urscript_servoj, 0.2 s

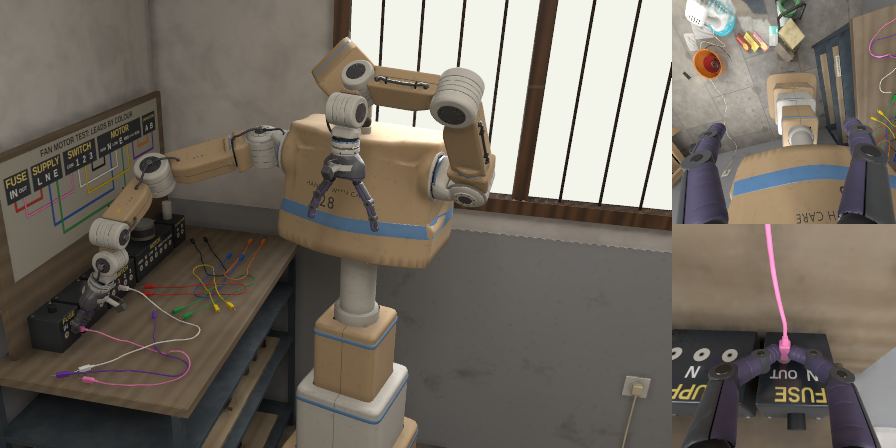R joints 73 54 -106 63 -57 -24 87, 405 -619 50, 11 -46 -88, 97 23 0, 5, tips 0 -11 144, 0 11 145. L joints 141 5 -91 99 -83 51 -83, 276 69 452, 0 0 -100, 0 -100 0, 126, tips 0 75 146, 0 -74 147. Torso joints 634. Base. Camera 1459 610 981, -84 -39 -38, -44 90 3
servoj([1.2660, 0.9512, -1.8486, 1.0937, -0.9913, -0.4165, 1.5244]) # right
rq_move(245) # right
set_thumb([0.000, -0.011, 0.144]) # right
set_index([0.000, 0.011, 0.145]) # right
servoj([2.4686, 0.0875, -1.5947, 1.7308, -1.4570, 0.8868, -1.4541]) # left
rq_move(0) # left
set_thumb([0.000, 0.075, 0.146]) # left
set_index([0.000, -0.074, 0.147]) # left
set_torso([0.634])
set_base([0.000, 0.000, 0.0000])

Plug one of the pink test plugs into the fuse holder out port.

servoj([1.2656, 0.9508, -1.8480, 1.0969, -0.9929, -0.4174, 1.5274]) # right
rq_move(255) # right
set_thumb([0.000, -0.007, 0.143]) # right
set_index([0.000, 0.005, 0.142]) # right
servoj([2.4681, 0.0881, -1.5944, 1.7316, -1.4571, 0.8868, -1.4540]) # left
set_base([0.000, 0.000, 0.0002])
